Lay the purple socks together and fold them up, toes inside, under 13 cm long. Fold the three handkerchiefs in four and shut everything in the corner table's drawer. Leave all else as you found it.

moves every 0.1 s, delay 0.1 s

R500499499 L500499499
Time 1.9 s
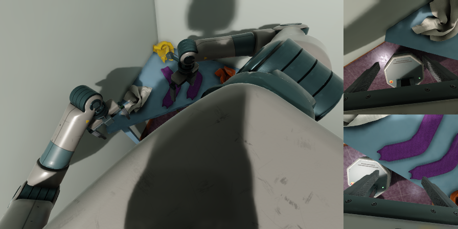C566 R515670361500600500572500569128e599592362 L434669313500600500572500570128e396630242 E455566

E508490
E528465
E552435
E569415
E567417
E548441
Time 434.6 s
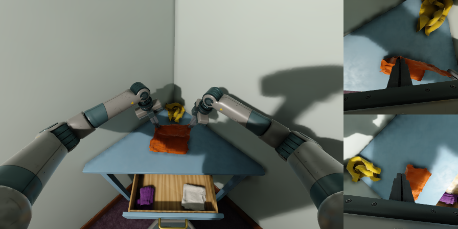C548 R527670382475596515497514401001e606613314 L480671383521598504590479539002e403609323 E500549

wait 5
L501498499
hold
hold
R499500496501501500500 L499500497500500501500
R498502492502501500500 L498502494501501502500
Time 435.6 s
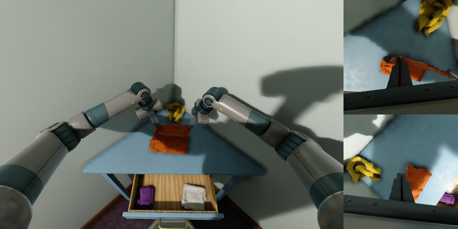C548 R527670382475596515497514401001e606613314 L481670383521598504590479539002e403609324 E500549

R497504486504502499500 L497504489502502503500
R496506481506502499500 L495507485504502504500
R495508477507503498500 L494508482505502504500
R494510475508503498500 L494510480505503505500
R494511476507503499500 L494511480504503505500
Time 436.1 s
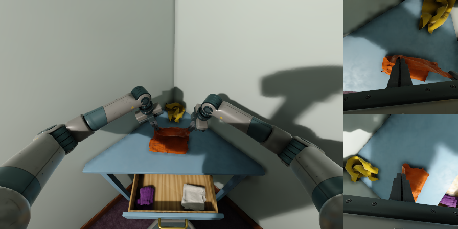C548 R526673375477595522494522403001e608616309 L479673378517598508592481536002e400611321 E500549

R494512477506502499500 L495513481504503505500
R495514478506502499500 L494514482504503505500
R494516478506502499500 L495516481504504505500
R494516479506502499500 L495516482504504505500e497511490
R495517480505503498500 L495516482504504505500
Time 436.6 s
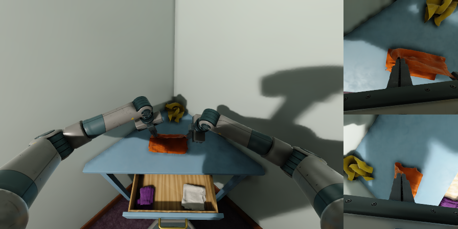C548 R523679367479593531492530405001e610622302 L477679372511599513594486530002e397614318 E500549

R496517481505503498500 L495516484504504504500
R496517483504502498500 L496517485504503504500
R496516485504502498500 L496516487504503504500
R496516487504502499500 L497516488504503504500
R497516488503501499500 L497516489503503503500
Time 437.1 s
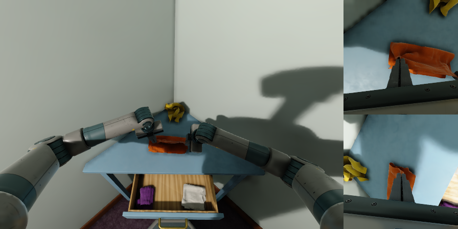C548 R522686361483591537490535407001e608628297 L475686366506598518596490526002e396617314 E500549

R498515490503501499500 L498515490503503503500
R498514491 L498515492
R498515492 L498515494502502502500
R499515494 L498516494502502502500
R499514495 L499515495501503502500
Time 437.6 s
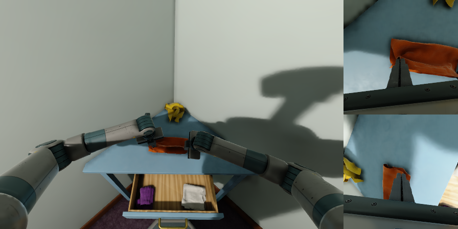C548 R521692358484591539489538408001e607631293 L474692364503598521597492522002e396620312 E500549

R500512495 L500512496
R499508496 L500508497501502501500
L500505498
hold
R500500499
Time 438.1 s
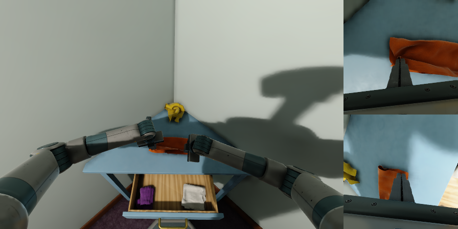C548 R521695357484591539489538408001e607632292 L474696363502598522598493520002e397621311 E500549

hold
hold
R500500499497500500512 L500499499500500500512
R500500498494500501525 L500499498500500500526
R500499498491500501500
R500499497489500501500 L499499497
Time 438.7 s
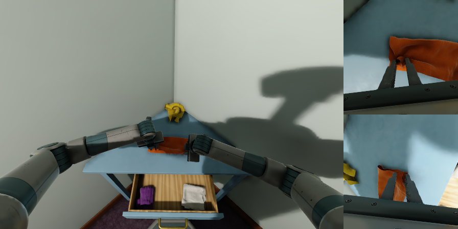C548 R521696357483592536489534407026e607631293 L474696363502598522598493520028e397621311 E500549

R500499494489500501500 L499499495
R499499491490500501500 L499499493499500500500
R500499487491500501500 L500499489
R500499485492500501500 L500498487498500501500
R500499483492500501500 L500498484497500501500
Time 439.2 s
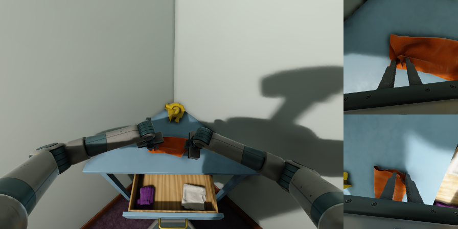C548 R521696354482596523489521403026e606630296 L474696360502598521598493520028e396621310 E500549

R500499483493500501500 L500498484497500501500
R500497484494500501500 L500497484497500500500
R500495484494500501500 L500494485497501500500
R499492486495500500500 L499491486497502499500
R500489489495500500503 L499488489496502499504
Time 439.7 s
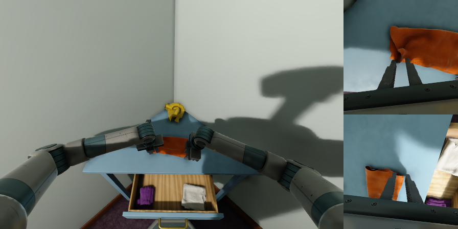C548 R520695348480597514488512401026e607629296 L474695355502598517598495520028e395621310 E500549

R501486494 L498485496496503499500e497494504
R502483499497499500505 L497482504495505499504e499491508
R504479504498498500500 L494480513493507499500
R506476507499497500507 L491477520492509499504
R508475509499497500500 L489476525492509499500
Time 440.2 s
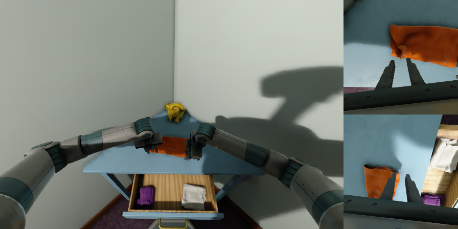C548 R521689347480598510489508401033e608626299 L473689355504599510599495514039e393617313 E500549

R508477509499497500500 L489477525493509499500
R507480508499497500500 L491481522494508499500
R505485506 L493485517495506500500
R504490503 L495490510497504500500
hold
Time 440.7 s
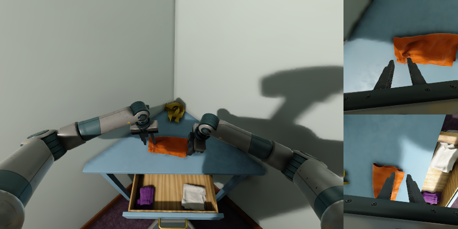C548 R524681351480598508493507400033e610622302 L469681364505600500600495503039e394610319 E500549

L499497501
hold
hold
hold
R503499497500499500500 L500500499500497500503
R508499494e506501493 L501501499500493501500
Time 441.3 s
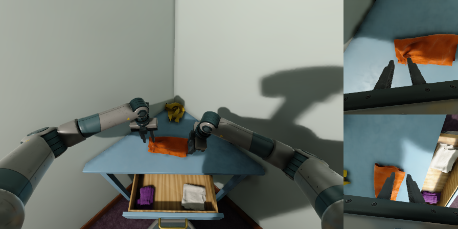C548 R524681351480598508493507400033e611622302 L469681365505600500600495502039e394609319 E500549

R516499488500498501500 L502503499500487501500
R522500484499497501500 L504505500500482501500
R528500481499496501500 L505506500500478501500
R530500479499496501500 L505507500500476502503
R532500478499496501500 L504507500500475502500
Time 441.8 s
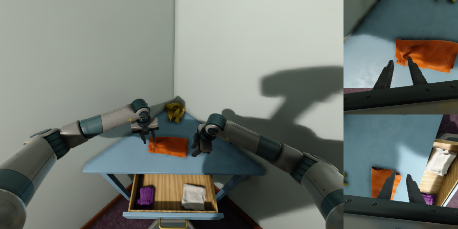C548 R531681346479598507497506400033e619621296 L470683365504600501597496522045e396612318 E500549

R532499478498496501500 L504507500500474502500
R533499478498496501500 L504506500500474501500
R533499477498496501500 L504506500500474501500e513513497
R534500477498495501500 L504507500499475501500e513514496
R535500476498495501500 L504507500499475501503
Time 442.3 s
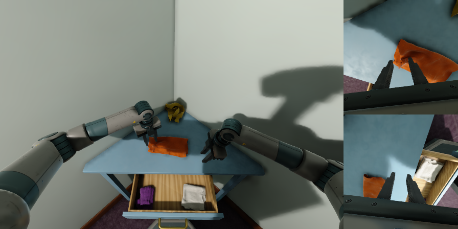C548 R544681338477597504502504400033e631616287 L471686366502600501584498554045e400617317 E500549

R536500475498495501500 L503506500499475501500
R538499474498495501500 L503507500500475501500
R539499473498495501500 L502506500500475501500
R540499472498495501500 L502506500500475501500
R538499474499495501500 L501506500500477500500
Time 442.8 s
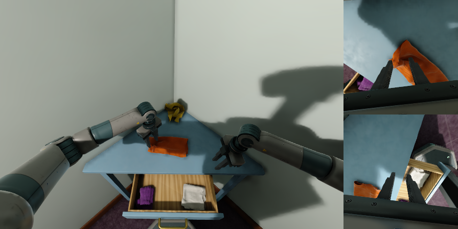C548 R558681328475597500509502400033e643607276 L473688366500600500561500579048e404620316 E500549

R534500476499496501500 L500506499500479500500
R527499481499496501500 L499505499500483500500
R518499485 L499503499500487500500
R510499492 L499502499500491500500
L499501499
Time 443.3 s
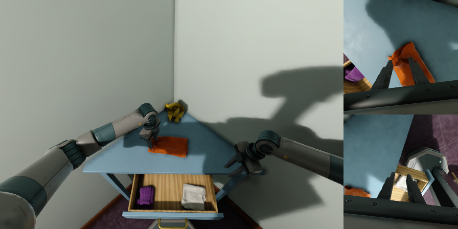C548 R570681320474597497514501401033e650599268 L473690366500600499539501592048e406623314 E500549

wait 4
L499499499
hold
L498499499
hold
hold
L499499498501503500500
L500499497501506500497
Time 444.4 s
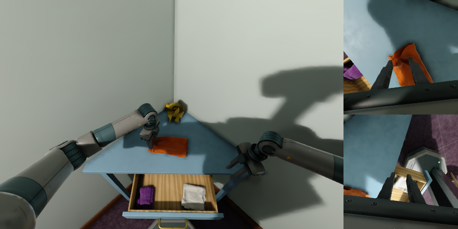C548 R570681320474597497514500401033e651599267 L473691366500600499537501593048e406623314 E500549

L500499496501511500500
L500499495501515499500
L500500495501519499500e497498500
L500500494501522499500
L501500493501524499500
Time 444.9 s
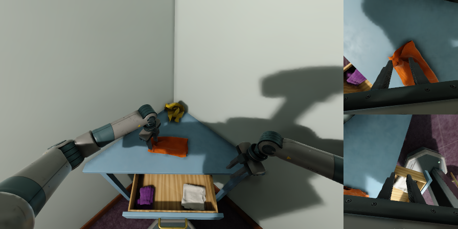C548 R570681320474597497514500401033e651599267 L473691365500600501552499585048e404622314 E500549

L501499493501525499493
L502499493501525499500
L501499493500525499500
L501500493500525499500
L500500493500525499495
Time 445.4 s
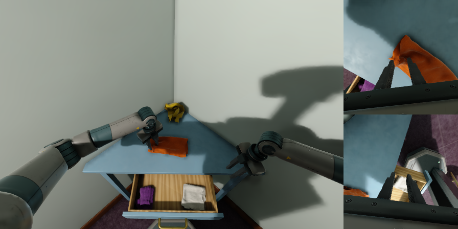C548 R570681320474597497514500401033e651599267 L474691363502600502577497563038e401620315 E500549

L501500492501525499500
L501499492501525499500
L501499493501525499500
L500500493500524499497
L501500494500523499500e497496502
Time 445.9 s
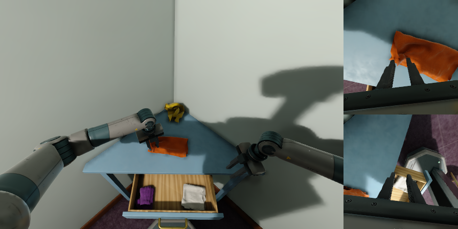C548 R570681320474597497514500401033e651599267 L474691360503600502594496534030e399617316 E500549

L501500494500521499500e498497501
L501501495500517499500
L500502496500513499500
L500504497500509499500
L499506498500506500500
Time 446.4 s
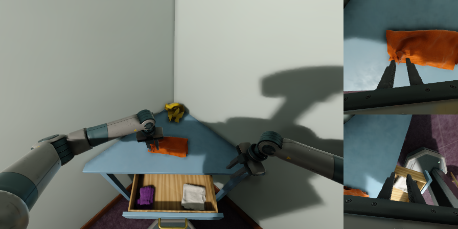C548 R571681320474597497514500401033e651599267 L475692358505600501599495510030e398616316 E500549

L499509499500504500500
L499511499
L499511499500502500500
L499509499
L499506499
